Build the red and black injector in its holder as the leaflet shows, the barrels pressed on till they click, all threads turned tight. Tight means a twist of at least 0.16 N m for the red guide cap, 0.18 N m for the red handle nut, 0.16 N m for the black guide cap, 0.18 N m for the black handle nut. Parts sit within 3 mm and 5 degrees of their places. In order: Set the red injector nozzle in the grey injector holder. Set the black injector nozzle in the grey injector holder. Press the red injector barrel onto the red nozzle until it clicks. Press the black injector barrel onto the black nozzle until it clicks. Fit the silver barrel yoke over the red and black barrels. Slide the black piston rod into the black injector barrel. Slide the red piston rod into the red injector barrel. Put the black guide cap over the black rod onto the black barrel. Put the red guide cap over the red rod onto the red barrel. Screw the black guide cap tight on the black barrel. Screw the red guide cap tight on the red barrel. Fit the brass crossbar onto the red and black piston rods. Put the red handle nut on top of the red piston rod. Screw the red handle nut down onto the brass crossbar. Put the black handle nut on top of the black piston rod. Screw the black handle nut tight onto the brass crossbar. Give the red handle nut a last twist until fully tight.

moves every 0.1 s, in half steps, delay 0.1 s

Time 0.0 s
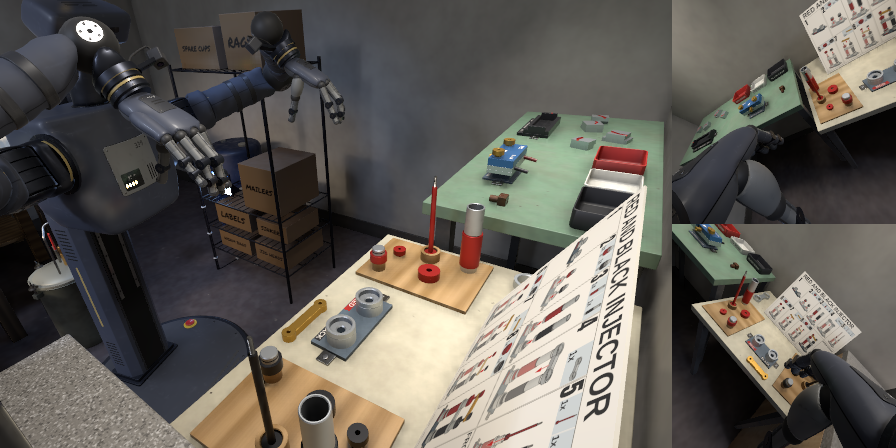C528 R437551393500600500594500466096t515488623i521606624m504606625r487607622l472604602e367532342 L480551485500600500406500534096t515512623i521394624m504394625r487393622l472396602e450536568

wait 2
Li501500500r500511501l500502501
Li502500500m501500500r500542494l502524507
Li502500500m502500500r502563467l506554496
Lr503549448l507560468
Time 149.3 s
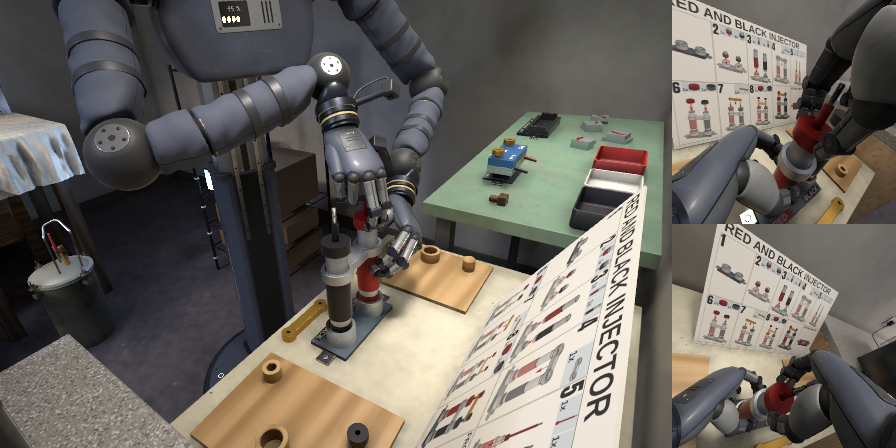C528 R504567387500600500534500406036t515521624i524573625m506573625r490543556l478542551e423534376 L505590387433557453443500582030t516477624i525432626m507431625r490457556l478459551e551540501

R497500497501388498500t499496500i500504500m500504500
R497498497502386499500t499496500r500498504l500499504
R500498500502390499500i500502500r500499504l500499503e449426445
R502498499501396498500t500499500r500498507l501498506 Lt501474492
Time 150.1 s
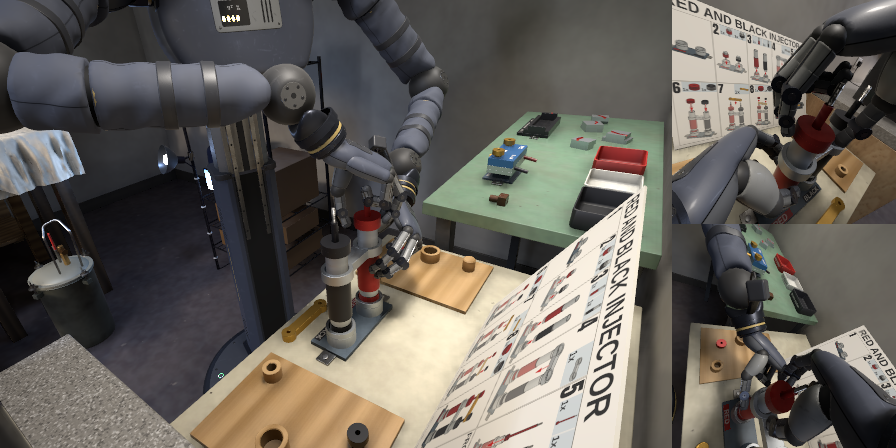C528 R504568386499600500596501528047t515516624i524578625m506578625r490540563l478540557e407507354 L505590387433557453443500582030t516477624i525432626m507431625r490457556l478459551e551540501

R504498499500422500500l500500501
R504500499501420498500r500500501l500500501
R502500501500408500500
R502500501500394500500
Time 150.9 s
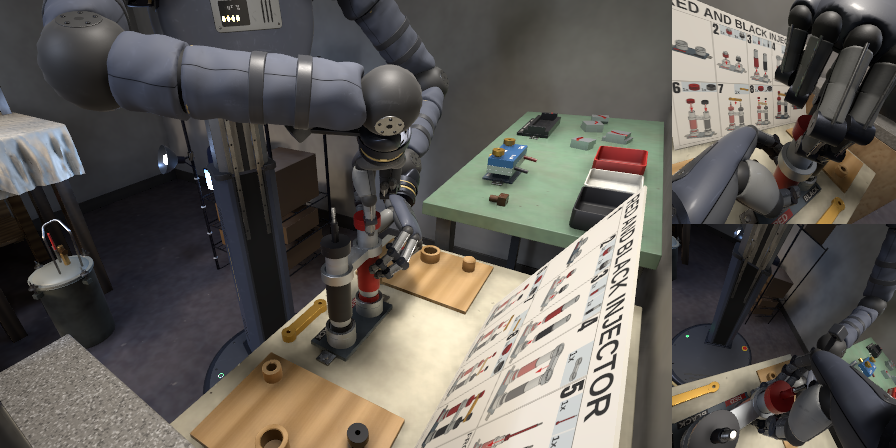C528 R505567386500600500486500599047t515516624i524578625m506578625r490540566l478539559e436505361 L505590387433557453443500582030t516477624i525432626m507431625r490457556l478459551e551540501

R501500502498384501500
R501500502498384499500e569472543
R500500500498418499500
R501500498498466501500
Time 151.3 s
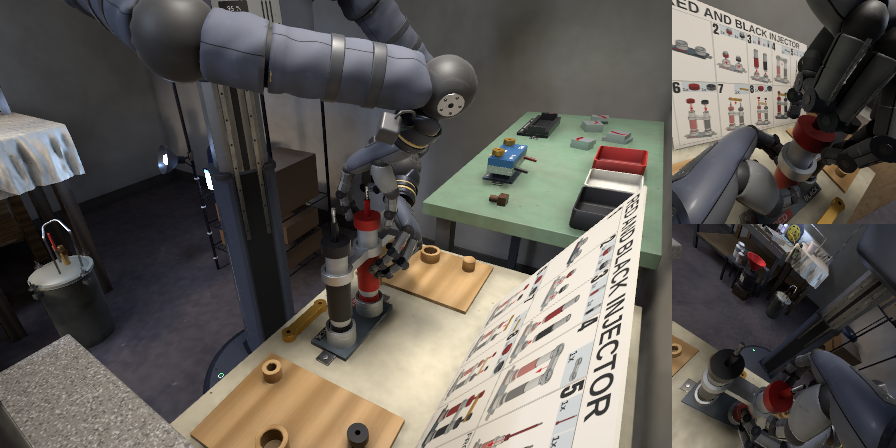C528 R505567386501600501415500552047t515516624i524578625m506578625r490540566l478539559e454499370 L505590387433557453443500582030t516477624i525432626m507431625r490457556l478459551e551540501

hold
hold
R498500499t500502500i500498500m500498500
R498500499t500505500i500495500m500495500
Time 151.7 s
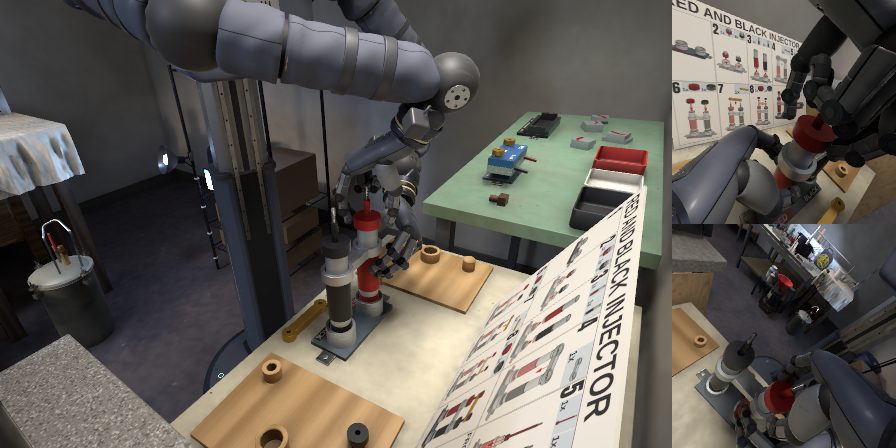C528 R505567386500600500408500539047t515516624i524578625m506578625r490540566l478539559e456498372 L505590387433557453443500582030t516477624i525432626m507431625r490457556l478459551e551540501

R498502499i500495500m500495500
R500504500500508500500t500505500i500495500m500495500e494512500 Lt502474492m498514495
R501504498500548500500t500504500i500496500m500501500
R501504498500592500500t500505499m500497499
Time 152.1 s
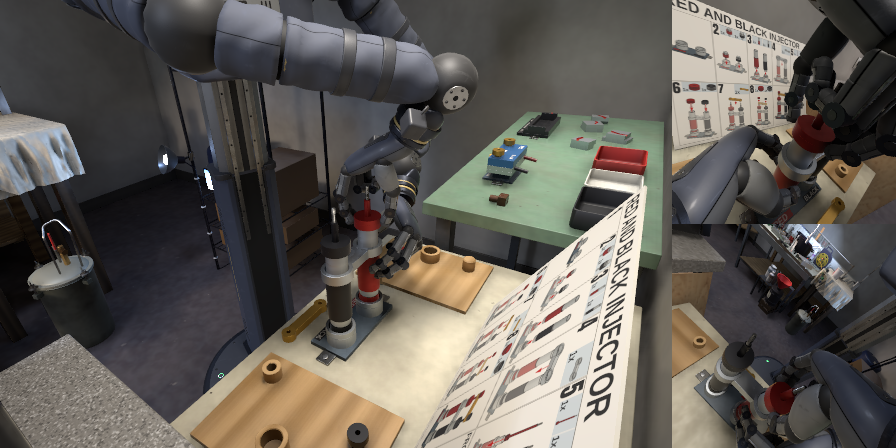C528 R505568386500600500409500541039t515520624i524573625m506574626r490540566l478539559e456499372 L505590387433557453443500582030t516477624i525432626m507431625r490457556l478459551e551540501

R499502496500612500500t502518496i499492498m500489497r500500498l501500498e429524456
R497502497500616500500t504530491i498485496m499482494r500500497
R497502497501616498500t504533489i498484495m499481493l501500497
R499500498501616498500t504534488i498483495m499480493r500500497
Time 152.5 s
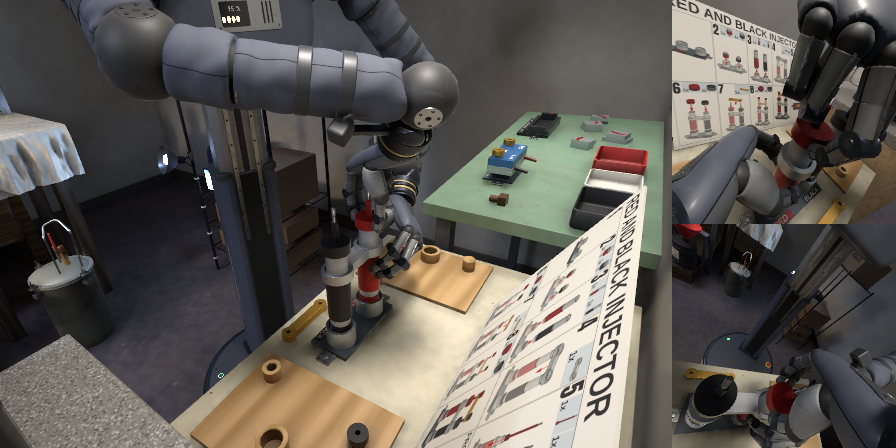C528 R505568386499600499464500593035t515522624i524571625m506573625r490540564l479539558e442505364 L506590386433557453443500582030t516476624i524432626m506431625r490457556l478459551e551540501

R499500498500616500500t503533488r500500497l501500498
R498500499500614500500t503531490i497484496m500482494r500500497l500500498
R498500499499600498500t503527492i497486497m500484495r500500497l500500498
R498500499499586498500t502523493i498488497m501486496l500500498
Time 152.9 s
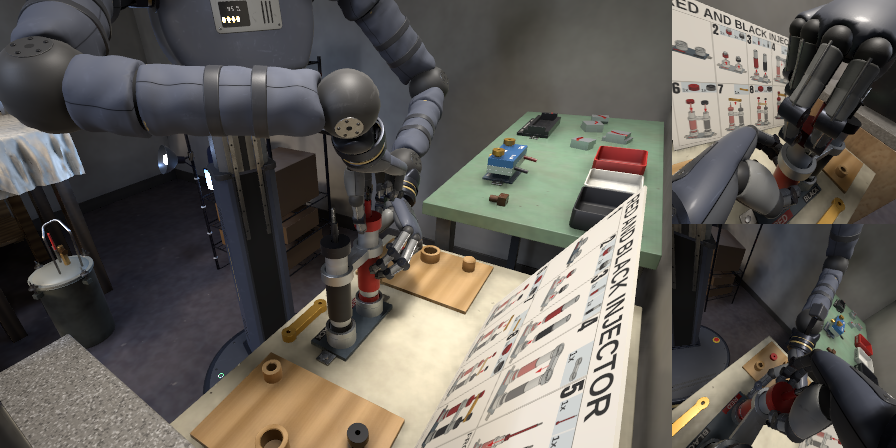C528 R504568386499600500539501592034t515523624i525571625m505573625r490540561l479539555e418510357 L505590386433557453443500582030t516476624i524432626m506431625r490457556l478459551e551540501

R498500499500580500500t502518496i498490498m501488497r500501497l500501498e452484487
R498500499500578500500t501514497i499492499m500490498l500501498
R498502499498578499500t501512498i499493499m500491498
R498502501498578499500t501510498i499494499m500492498r499501499l500501499
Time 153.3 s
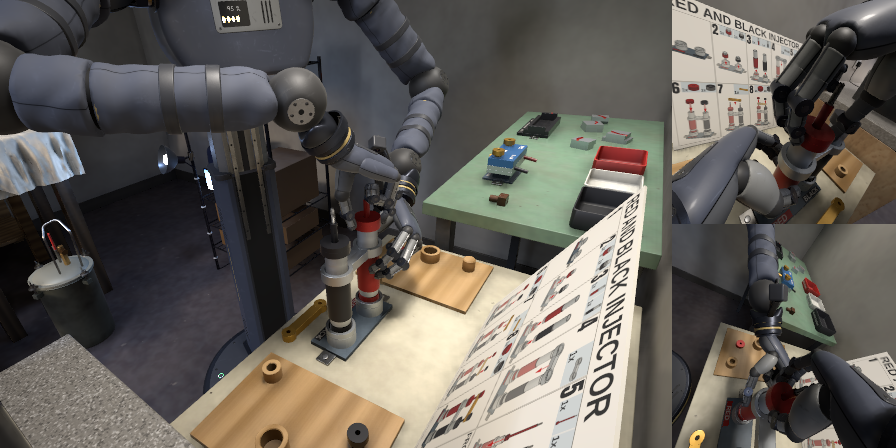C528 R504568386499600501591500542035t515522624i524571626m507574626r491541557l479540552e407509355 L505590386433557453443500582030t516476624i524432626m506431625r490457556l478459551e551540501

R498502499498586499500
R500502500498594501500m500491498r499501499l500501499
R500502500498602501500t501513497i498493498m499490497r500502499
R499502502498612501500t501516497i498491498m499489497
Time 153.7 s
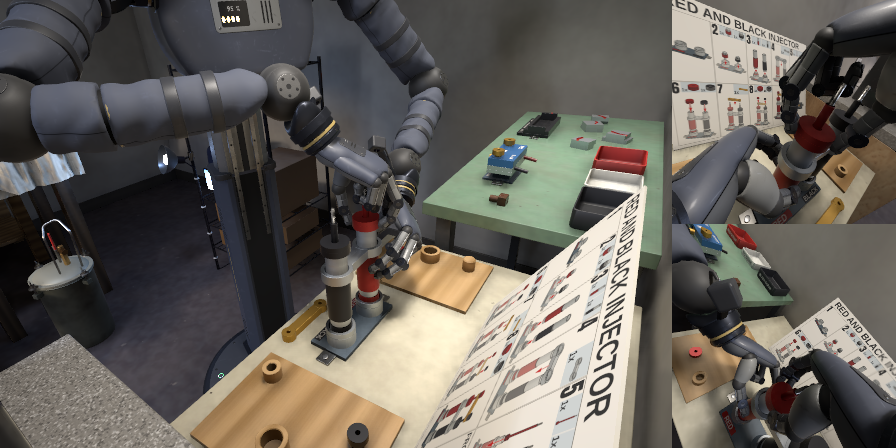C528 R504568386500600501598500478036t515522624i524571626m507573626r490542556l478541551e405519360 L505590386433557453443500582030t516476624i524432626m506431625r490457556l478459551e551540501

R499502502498616501500t501517496m499488496e576564564
R501502502498616501500t501521495i498489498m500487496
R501500502498582501500
R499500502499534502500
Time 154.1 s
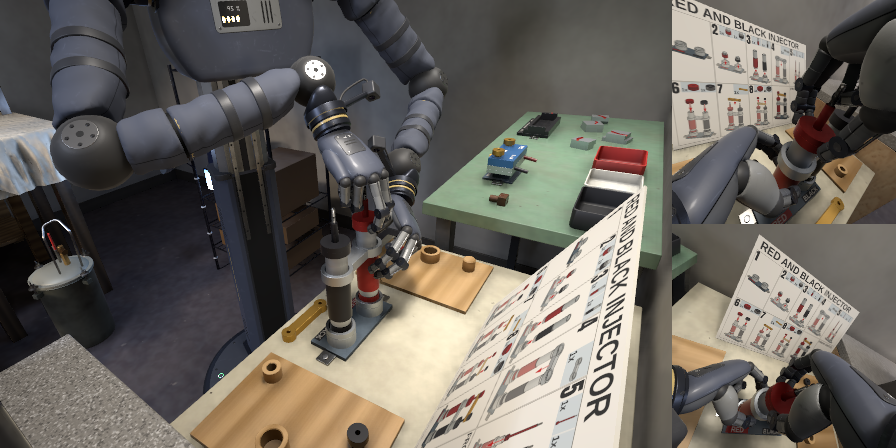C528 R504568386501600501547500412035t516522624i524571625m506573625r490543556l478542551e420534374 L505590386433557453443500582030t516477624i524432626m506431625r490457556l478459551e551540501

Rt501520495i499490498 Lt500474492
Rt500519496i499491498m500489497
R498500501t500517496
Rt500510498i499495499m500494498
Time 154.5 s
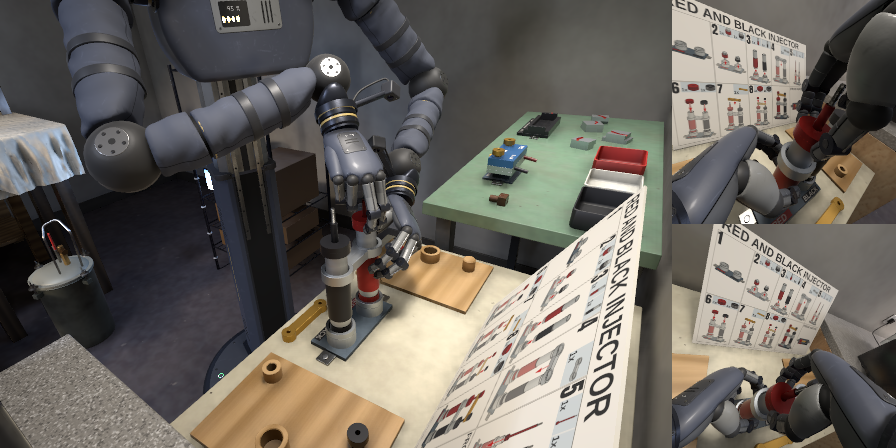C528 R504568386501600500533500406035t516522624i524571626m506572625r490543556l478542551e423536377 L505590386433557453443500582030t516477624i524432626m506431625r490457556l478459551e551540501

R499498502t500501500i500499500m500499500
R500498500499478502500t500499500i500501500m500501500e487486480
R500498500500430500500t500498500i500503500m500502500 Lt501475493m500513496
R499498498500396500500t499497500i499503500m500504500
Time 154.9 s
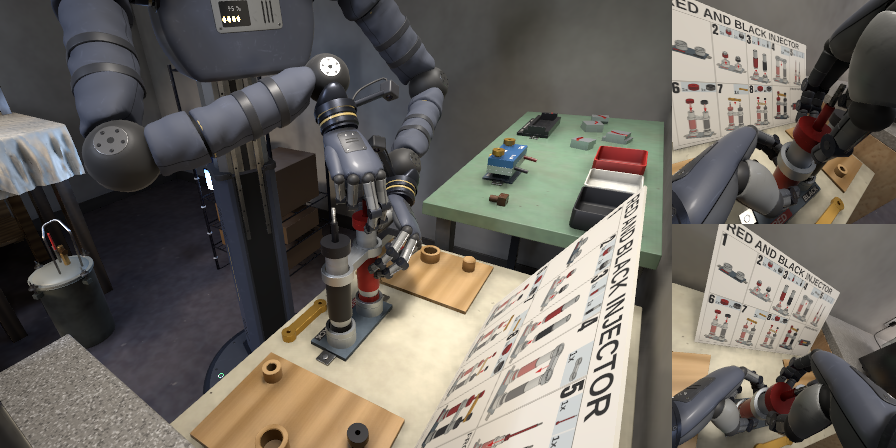C528 R504568387500600500539500408038t517520625i524572626m506574626r490543556l478542551e422535375 L505590387433557453443500582030t516477624i524432626m506431625r490457556l478459551e550540501

R496498499500384500500t499495500i499505500m500505500r500499502l500499501e421436431
R498498499500384500500t499496500m500503500r500498504l500499504
R500498500502392501500t499498500r500497505l500499503
R502500501502400499500r500499506l501499505e481424456
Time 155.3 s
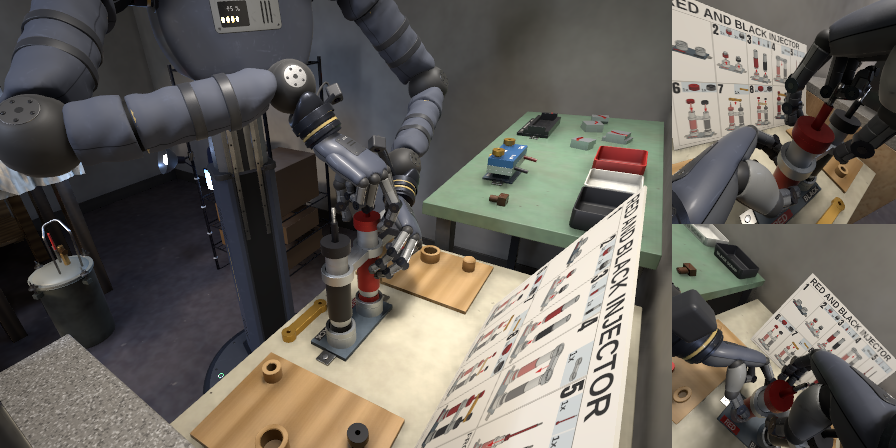C528 R504568386499600500594501466048t516516625i523578626m506578626r490542558l478541552e407522362 L505590386433557453443500582030t516477624i524432626m507431625r490457556l478459551e551540501

R501498498502412499500i500499500l500500503e502422461 Lt500476493i498514496m499512496
R501498496501420498500r500501503l500500503
R503498497501424498500r500500502
R502498499502424499500l501500502 Lt501475493m500513496
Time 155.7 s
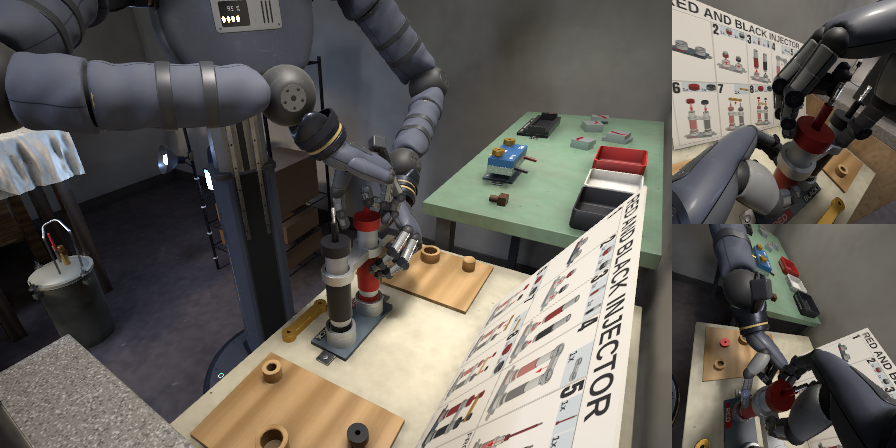C528 R504568386499600499595501532048t515515625i523578626m506578626r490541564l478540557e407507354 L505590387433557453443500582030t516477624i525432626m506431625r490457556l478459551e551540501

R504498499502422499500r500499501
R502500499500418500500r500499501
R502500501500404500500l500499501
R504500501500390500500
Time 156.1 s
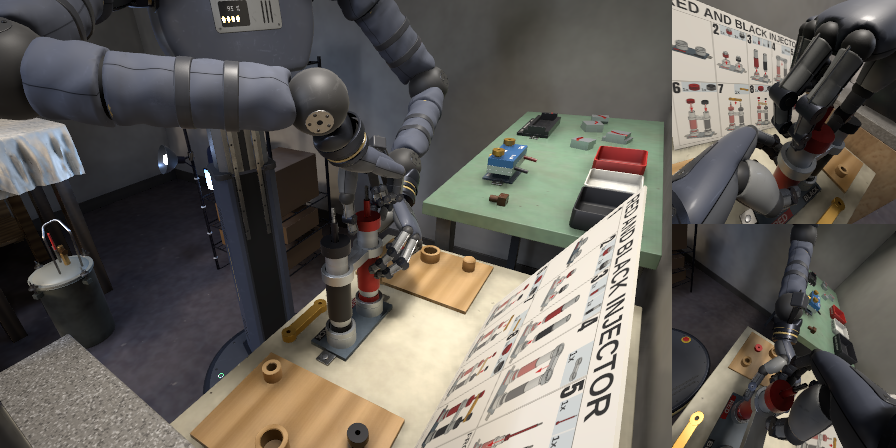C528 R504568385500600500566500575048t515515625i523578626m506578626r490540565l479540559e416505354 L505590387433557453443500582030t516477624i525432626m507431625r490457556l478459551e551540501

R504500501500384500500e607490533
R504498501500384500500
R504500501500384500500
R501500502498384499500e597474549
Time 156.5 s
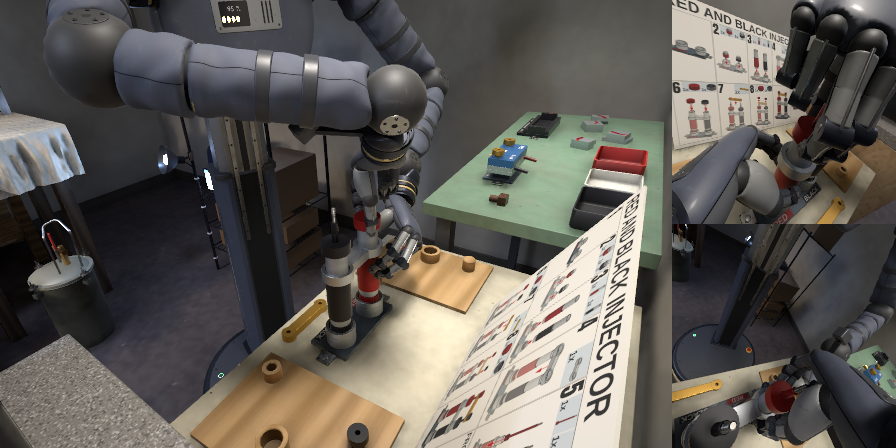C528 R505568386500600500490500599048t515515625i523578626m506578626r490540566l478539560e437504361 L505590387433557453443500582030t516477624i525432626m507431625r490457556l478459551e551540501

R499500502498384501500 Lt500476494i497514496m499512496
R500500500498392501500
R502500499498432501500
R501500498498476499500
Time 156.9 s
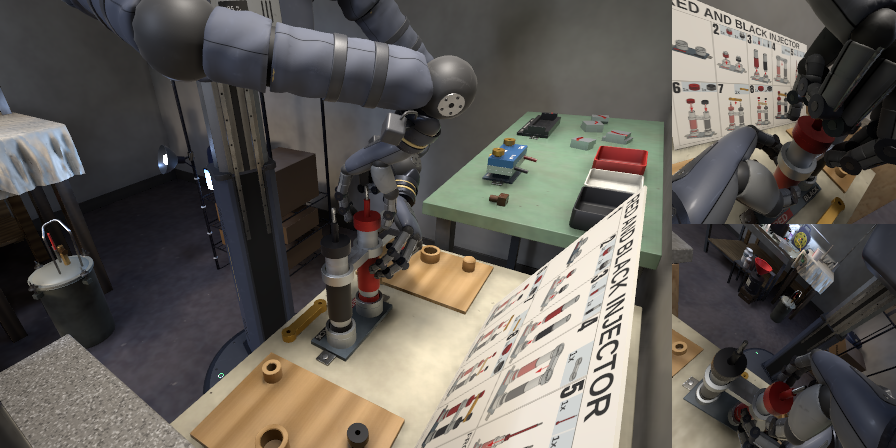C528 R505568387500600501417499556048t515515625i523578626m506578626r490540566l478539560e454500371 L505590387433557453443500582030t516477624i525432626m507431625r490457556l478459551e551540501

R499502498498496499500 Lt500478494i498513496m499511496
hold
Lt500479494
Rt500505500i500495500m500495500 Lt501477493
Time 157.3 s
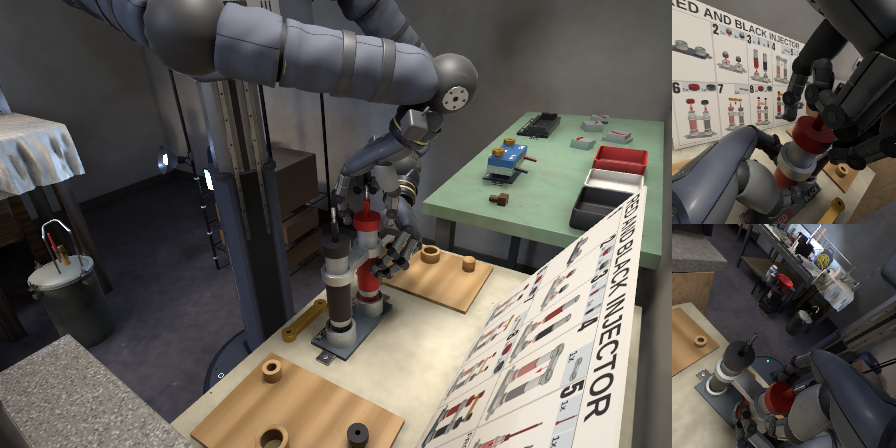C528 R505568386500600500408500539048t515515625i523578626m506578626r490540566l478539560e456499372 L505590386433557453443500582030t516477625i524432626m507431625r490457556l478459551e551540501

R502500501t500506500i500494500m500494500 Lt501476493i497514496m499512496
R502500501i500494500m500494500 Lt501473492i497515496m499513496
Rt500502499i500498499m500498499e499508502 Lt501471491i497516495m500514495
R502504501500508500500t500509498i500494498m500495498l501500499
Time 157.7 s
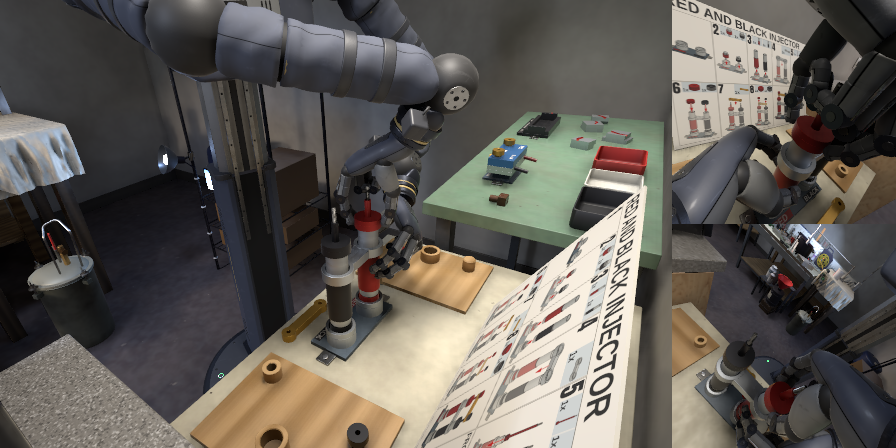C528 R505568386500600500408500539039t515520625i523574626m506574626r490540566l478539560e456499372 L505590386433557453443500582030t516477624i524432626m506431625r490457556l478459551e551540501

R500504500500550500500t502523494i499488497m500489496r500500497l501500497
R501502498500594500500t503534488i498482495m499484494 Lt501472491m499514495
R497502495500612500500m499484494r500500497l501500497 Li498516495
R497502495501616498500t504533489i498481495m499483494r500500497l501500498
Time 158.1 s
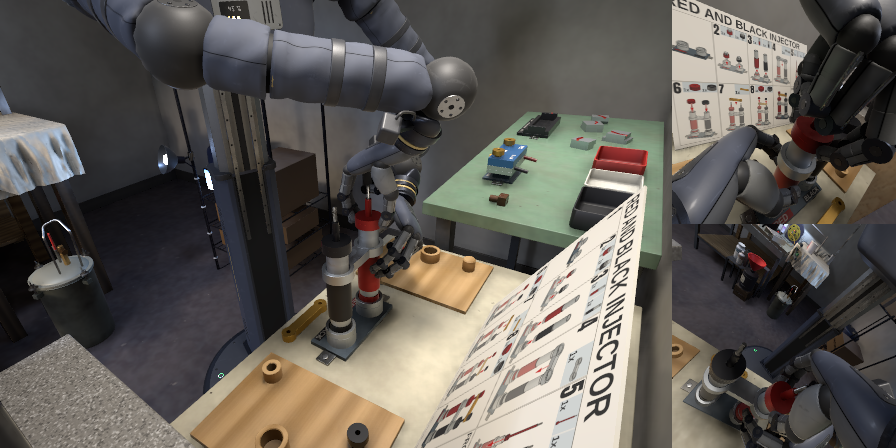C528 R505568386500600500428500569035t514523624i524572625m506572625r490540563l479539557e451503369 L506590387433557453443500582030t516477624i524432626m507431625r490457556l478459551e551540501

R497500497501616498500r500500497l500500498e399524452 Lt500473491i498515495
R498500499500616500500t505531489r500500497l500500498
R498502499500616500500t504529491i498483496m500485495r500500497l500500498 Lt500474492m499513495
R499502498500616500500t504525493i498486497m500488496l500501498e393512473
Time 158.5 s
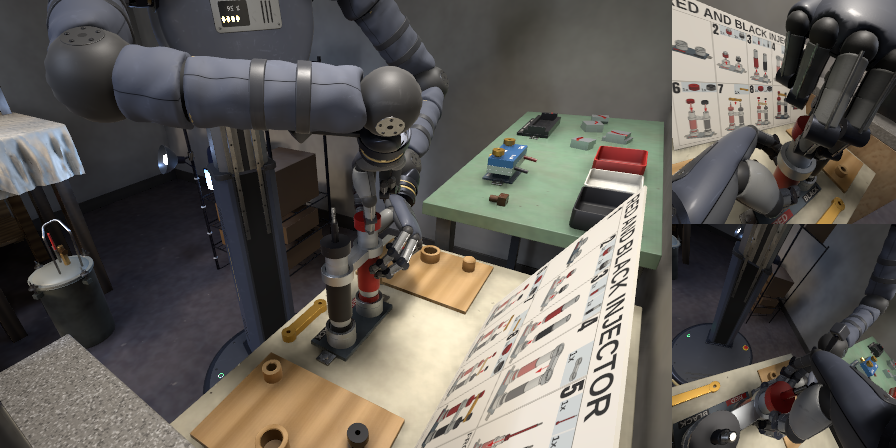C528 R505568386499600499508501600034t514523624i524572625m506572625r490540560l479539554e430509360 L505590386433557453443500582030t516476624i524432625m507431625r490457556l478459551e551540501

R496500499501606498500t503522494i498487497m500489497r500501498l500501498 Lt501472491i498517495m499515495
R498502501501594498500t503520495i498488497m500490497
R499502502500590500500t503517496i498488498m500491498l500501499e438542514
R499502502500590500500r499501499l500501499e447584542
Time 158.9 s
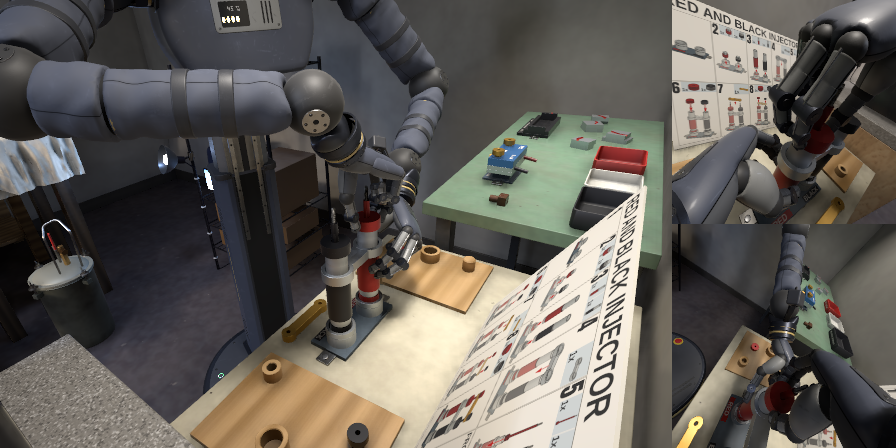C528 R504568386499600500577500563035t515522624i524572625m506572625r491540557l479540552e410511356 L505590386433557453443500582030t516476624i525432625m506431625r490457556l478459551e551540501

R498502501498594499500t503520495m500490497e464584550
R498502501498600501500t503522495i499487497r499501499l500501499 Lt501474492i497515496m499514496
R499502502498604501500t503523494m500489497r500502499 Lm499513495
R501502502498608501500 Lt501475493m499513496
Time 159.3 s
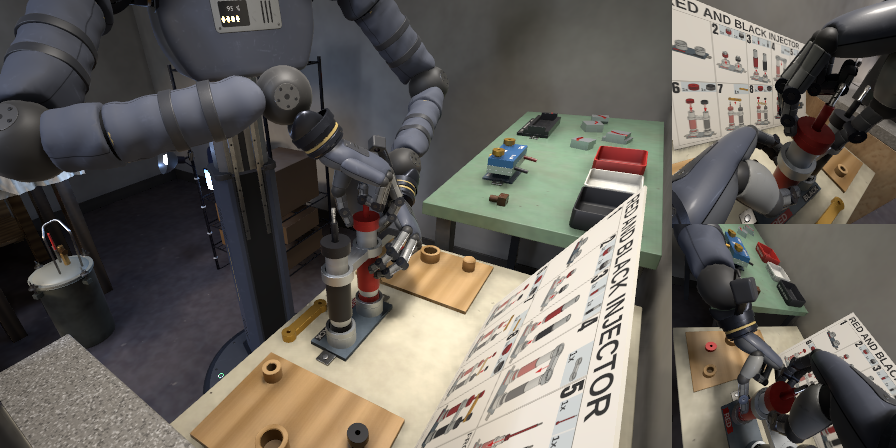C528 R504568386500600501600500497035t515522624i524572626m506572625r490541556l478541551e403527365 L505590387433557453443500582030t516476624i525432626m506431625r490457556l478459551e551540501

R503502505498612501500t502522494 Lt500476493i497514496
R503500505498582499500t503521495m500490497 Lt500477494m500512496
R501500504498536501500t506520495i498488497 Lt501478494
Rt508518496i498490498 Li498514496
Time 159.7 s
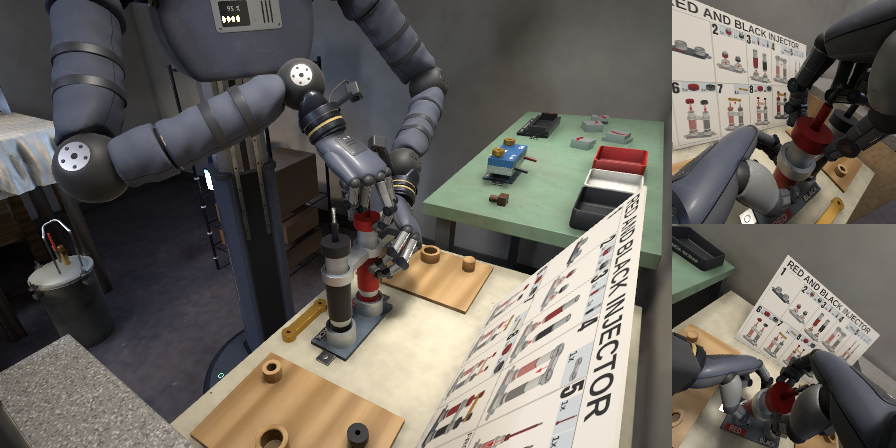C528 R504568387501600501575500434035t511522624i524572625m507573626r490543556l478542551e411540378 L505590387433557453443500582030t515476624i524432626m506431626r490457556l478459551e551540501

R500502500499502502500t509517496i498491498m499490497
R500500500t510516497m499491497 Lt502476493
Rt509514497i498492498m499492497 Lt502475492i498515495m499514495
R500500500t503507499i499496499m500496499
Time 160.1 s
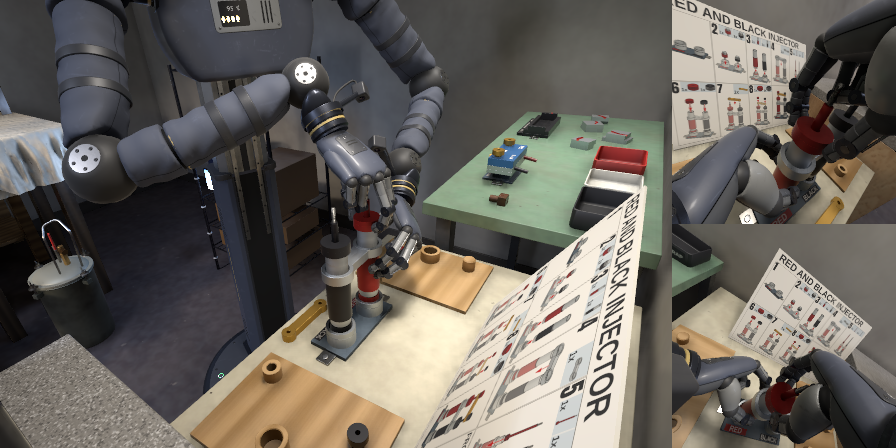C528 R504568387500600500569500428035t512522624i524571625m507573626r490543556l478542551e413540379 L505590387432557454443500582030t515476624i524432626m507430626r490457556l478459551e551540501

R499498498500500500500t498500500i500501500m500500501 Lt502474492i497516495
R497498497500482500500t497499499i500502500m500502500 Lt503472491i497516495m499515494
R497498497500456500500t498498500i500503500m500503500 Lt503471491i497517495
R499498498500440500500t499497500i500504500m500504500
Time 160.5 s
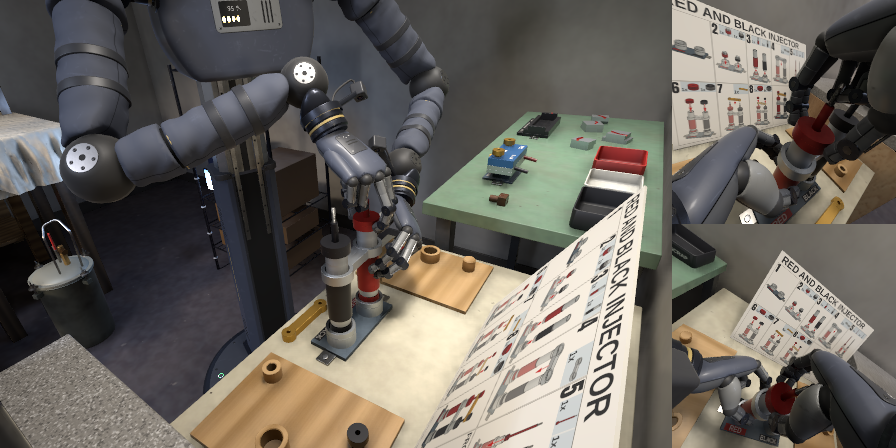C528 R504568387500600500573500432039t513520624i524573625m507574626r490543556l478542551e411540378 L505590387432557454443500582030t515476624i524432626m507431625r490457556l478459551e551540501

R499500498500436500500t501495500i500504500m500504500r500498502l500499501 Lt502471491i497516495
R501500498500454500500t502497500m500502500r500498506l501498505e478470467 Lt502472491m499514495
Rt502498500r500500505l500498504
Rt502500500r500499503l501498504
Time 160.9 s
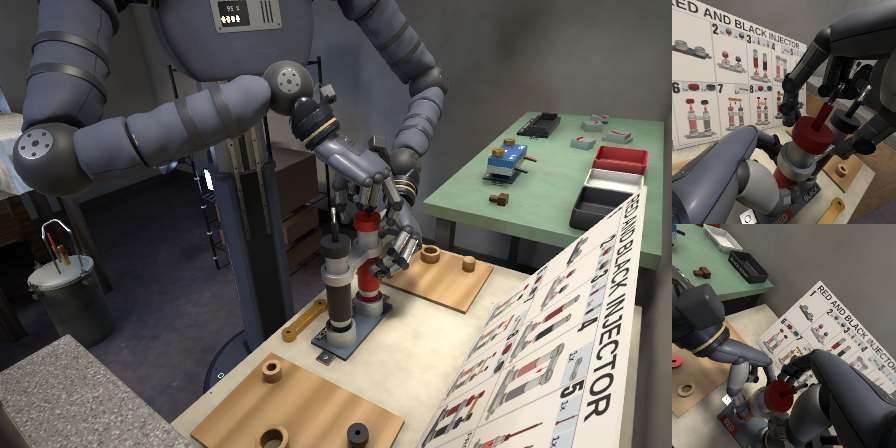C528 R504568386500600499594500467047t513516624i524578625m507579626r490541558l478541552e405533370 L505590386433557453443500582030t516477624i524432626m507431625r490457556l478459551e551540501

Rr500500502l501498503
Rt501502500i499498500m500497499r500499505l501500504
Rt501505500i499495500m500494499
Ri500495500
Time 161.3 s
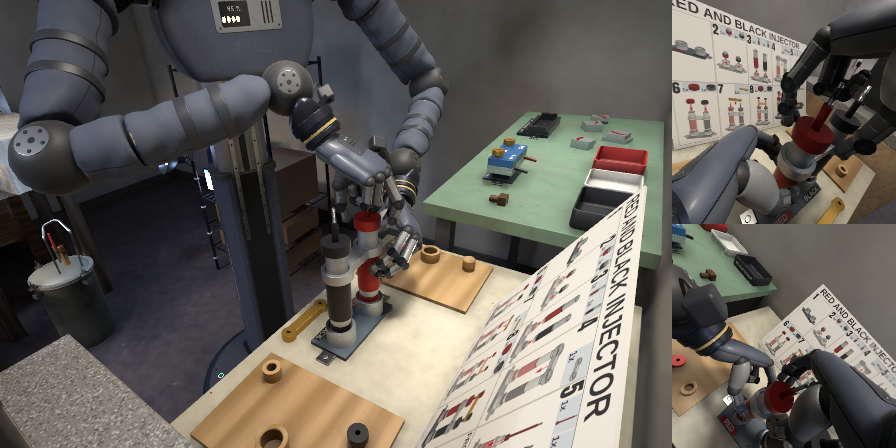C528 R504568386500600500595500468048t514516624i524578625m507578626r490541562l479538557e405533370 L505590386433557453443500582030t516477624i524432626m507431625r490457556l478459551e551540501

R498500499t500504500i500495500m500495500l500500501
Rt500503500i500501500m500501500 Lt502473492i498515495
Rt500500501i500499500m499499500
Rt501512498i499492499m499493498r500500498l500500499
Rt502524493i499485497m499487496r500500497l500500497
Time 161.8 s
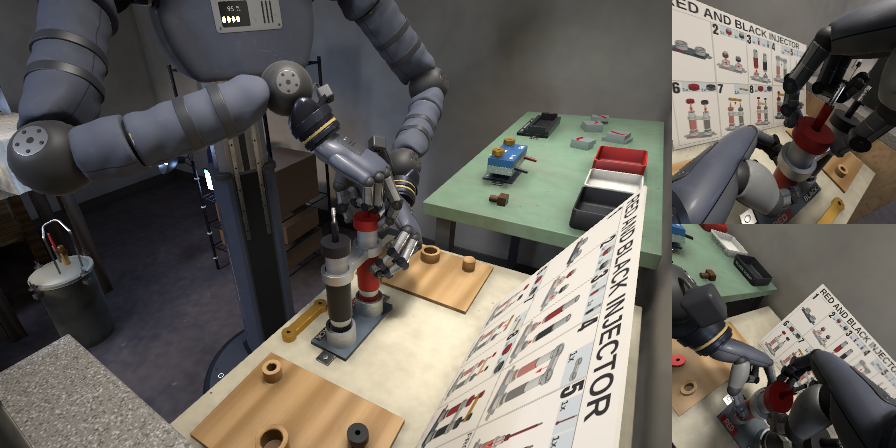C528 R504568386500600500595500468039t515521625i524575626m506575625r490540566l479539560e404533370 L505590387433557453443500582030t516477624i524432625m507431625r490457556l478459551e551540501

Rt503531490i498483496m500484495r500500497l501500497
Rr500500497
R500502500t502530490i497481495m500483495r500500497l501501498
R502502501500518500500t502529490m500484495r500500497l501500498
R501502502500544500500t502526492i498483496m500486496r500500497l500500498
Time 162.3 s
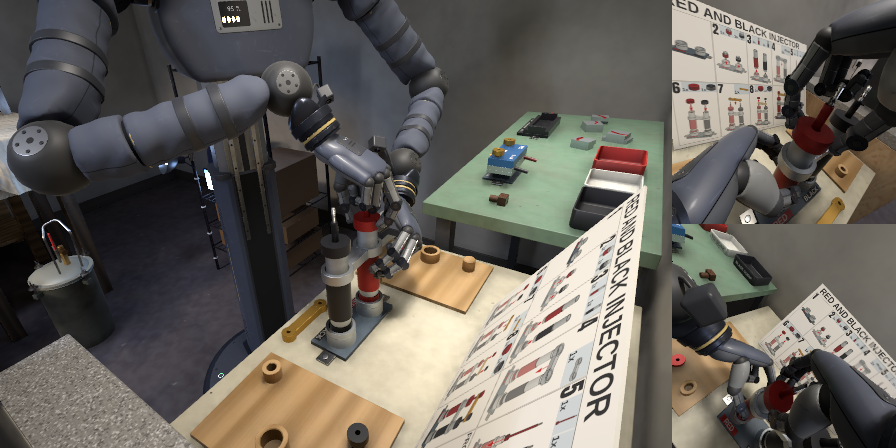C528 R504568386500600500595500468034t516523624i524573626m506572625r490540562l479539556e404533370 L505590387433557453443500582030t516477624i524432625m507431625r490457556l478459551e551540501

R503502505500560500500t503524493i498486497m500487496r500500497l500500498
R503502505500564500500t506520495i498488498m499489497l500500498
R501502502500546500500t509516496i498492498m499491497r500501498l500501498e534518528
R500502500499520502500t511512498i498494499m499493498
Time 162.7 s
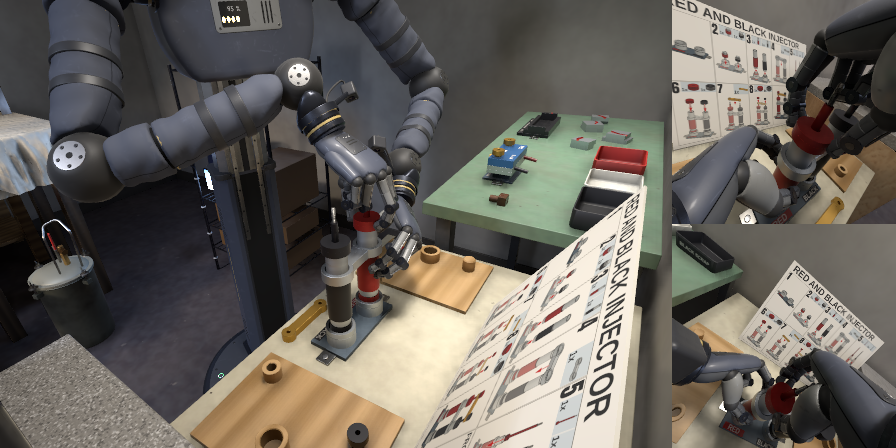C528 R505568387501600500575500434034t509523624i525571625m507573625r491540558l479540553e411540378 L505590387432557454443500582030t515476624i524432625m507431625r490457556l478459551e551540501

Rt511508499i498496499m500494499l500501499
R500500500500502500500t511511498i498495499m500492498r499501499l500501499
Rt510517496i498492498m499490497
Rt509521495i498490497m499488496
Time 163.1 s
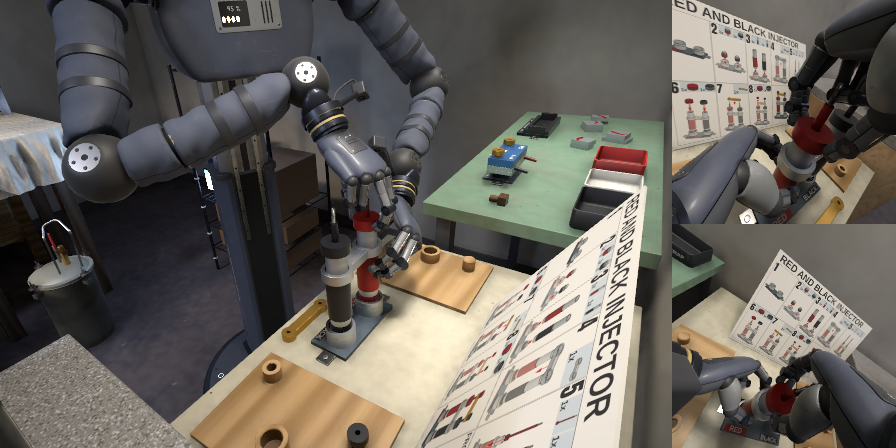C528 R505568387500600500570500428036t512522624i525571625m507574625r491541557l479541552e413540379 L505590386432557454444500583030t515477624i524432625m507431625r490457556l478459551e551540501

R499500498t504510499i499495499m500494499
R497500497t500499500i500501500m501500500r501500500
R497500497500484500500t500498500i500502500m500502500
R499500498500458500500t500497500i500503500m500503500
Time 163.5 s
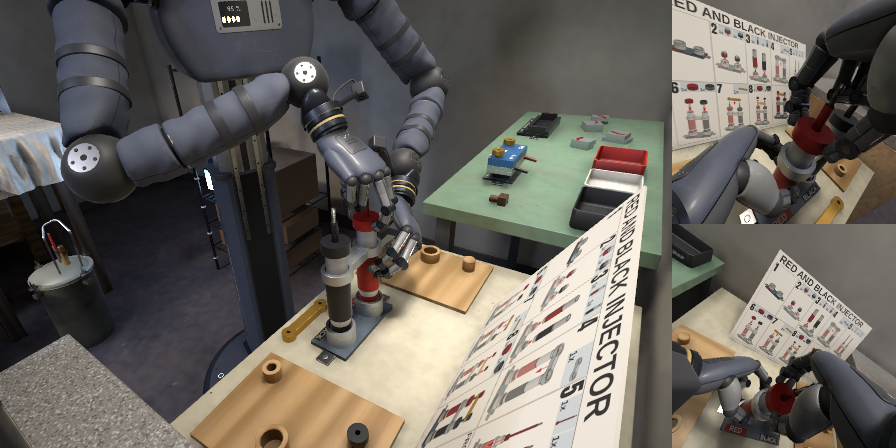C528 R504568387500600500570500428037t512521624i525572625m507574625r490541557l478541551e413540379 L505590387432557454444500583030t515477624i524432625m507431625r490457556l478459551e551540500

R499500498500442500500t500496500i500503500m500504500
R499500498502438501500t501496500i499505500r499499502l500499501
R501498498502454501500t502497500r499499504l500499503
R502498499500478500500i499502500l501497504
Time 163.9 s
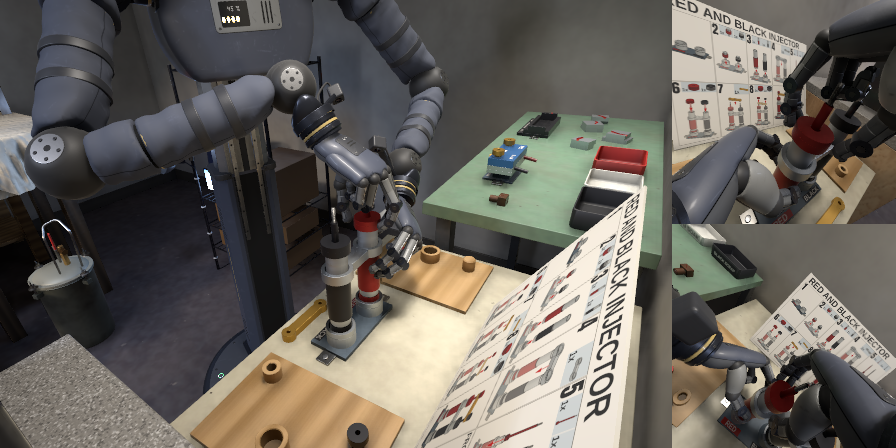C528 R504568387500600500589500454044t512518624i525576625m507577625r491541557l478541551e406535372 L505590386433557453443500582030t516477624i524432625m507431625r490457556l478459551e551540501

Rt502500500i499500500r500500506l501499505 Lt502472491
Rt501500500l500500503
Rt501501500i500499500m499499500r500500504l500500503
R498500499t501505500i500495500m499495500l500500503
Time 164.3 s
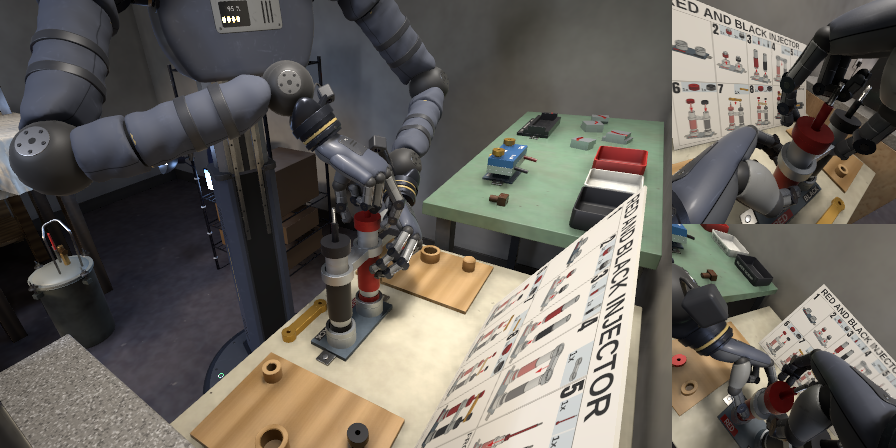C528 R504568386500600500595500469048t514516624i524579625m507578625r490540564l479539557e405533370 L505590387433557453443500582030t516477624i524432625m507431625r490457556l478459551e551540501

Rm500495500r500500502
Rt500504500i500495500m500495500r500500501
Rt500503500i500501500m500499500
Rt500499500i500499500m500499500
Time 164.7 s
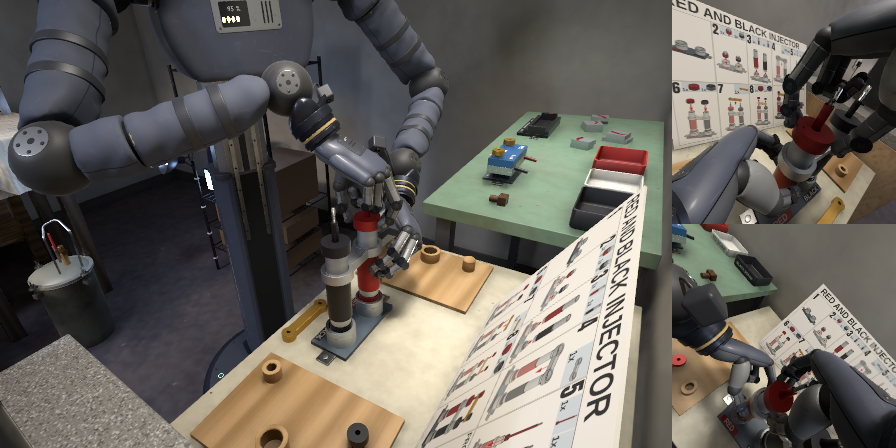C528 R504568386500600500595500469039t515520624i524575625m506574626r490540566l479539560e405533370 L505590387433557453443500582030t516477624i524432625m507431625r490457556l478459551e551540501

Rt501512498i499493499m500493498r500500498l500500498
Rt502524494i498486498m500487496r500500497
Rt503531490i498483496m499484494r500500497l501500497
Rr500500497
R500502500t503531489i498482495m500483494r500500497l501501497
R500502500500518500500t504531490r500500497
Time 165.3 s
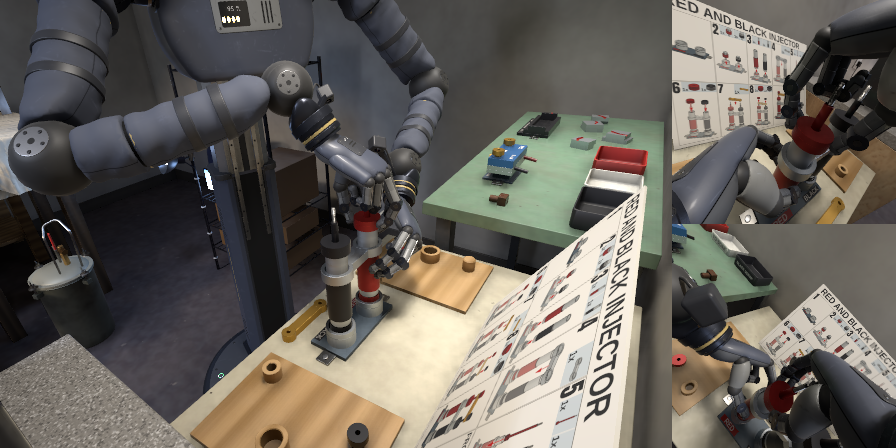C528 R504568386500600500595500469035t514523624i524573625m506572625r490540563l479539557e405533370 L505590387433557453443500582030t516477624i524432625m507431625r490457556l478459551e551540501

R501500502500544500500t504530490i498483496r500500497l500500498
R503500505500560500500t505528491i498485496m499484495r500501497l500500498e532530536
R503502505500564500500t507524493i498488497m499486496l500500498
R501502502500548500500t509519495i498491498m499488497r500501498l500501498
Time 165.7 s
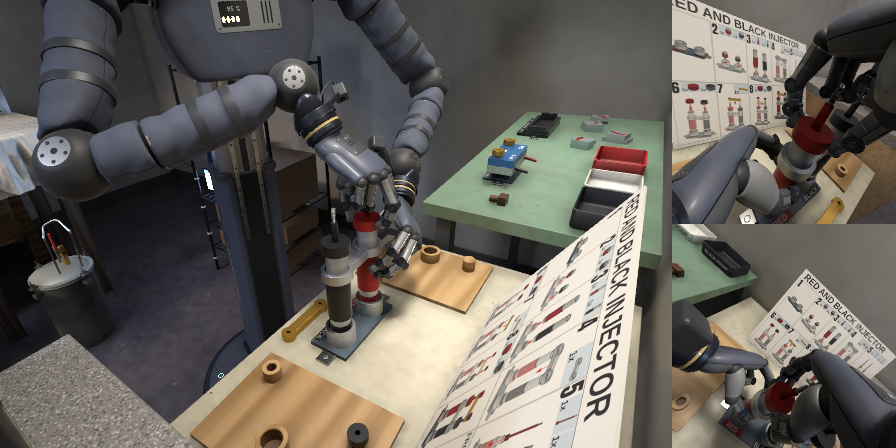C528 R504568387500600501583500444034t510523624i524571625m507573625r490540559l479540554e409537375 L505590387433557454443500582030t515476624i524432625m507431625r490457556l478459551e551540501

R500500500499522502500t510516497i498494499m499489497
Rt511514497i498495499m499490497r499501498l500501499
Rt510513497i498496499l500501499
hold
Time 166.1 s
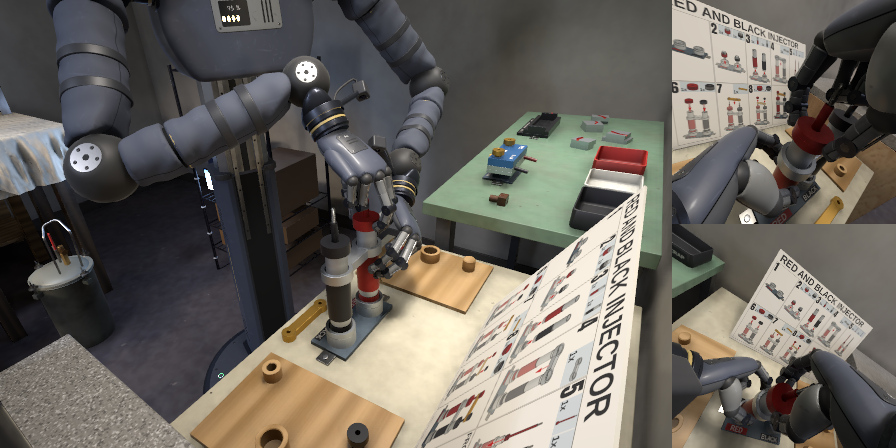C528 R505568387500600500569500428035t511522624i524571625m507574626r490541557l478541552e413540379 L505590387432557454444500583030t515476624i524432625m507430625r490457556l478459551e551540500

R498500499t503506499i499498500m500495499
R497500497t499500500i500499500m500500501r501500501l500499501
R497500497500484500500t499499500i500501500m500502500
R499500498500458500500t499497500i500502500m500503500
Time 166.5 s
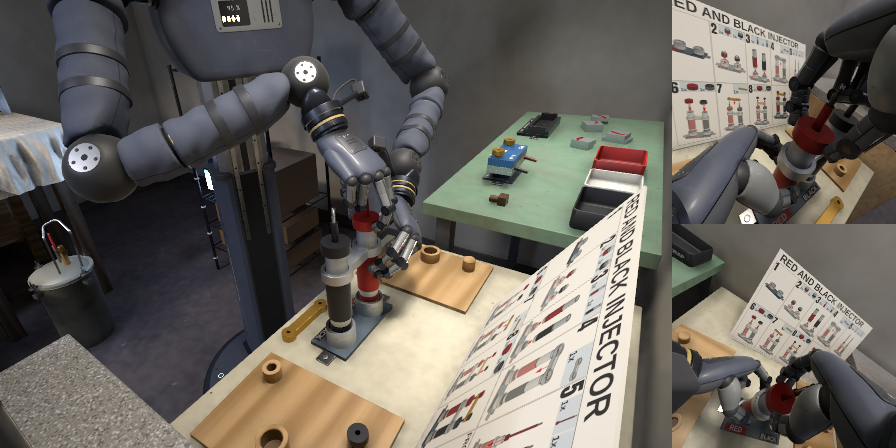C528 R504568387500600500570500428037t512521624i525572625m507575626r490542556l478541551e413540379 L505590387432557454444500583030t515476624i524432625m507430625r490457556l478459551e551539500

R499500498500442500500t499496500i500503500m500504500
R499500498500438500500t501495500i499504500m500504500r500499502l501500502e464462455
R498498499501452498500t502496501i499504500m500501500r499499504l501498503
R500498500t503498500i499502500m500499499l501499505
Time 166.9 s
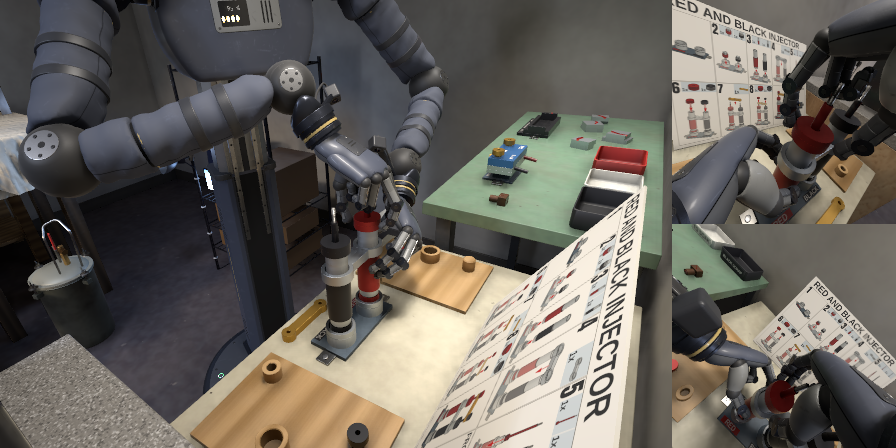C528 R504568387499600500591500459045t512517624i525576625m507579626r491541558l478541553e406534372 L505590387433557453443500582030t516476624i524432625m507431625r490457556l478459551e551540501

hold
Rr500500502l500500503
Rt501501500i500499500m500499500r500499505l500500503
R501500498500498500500t501505500i500495500m500495500
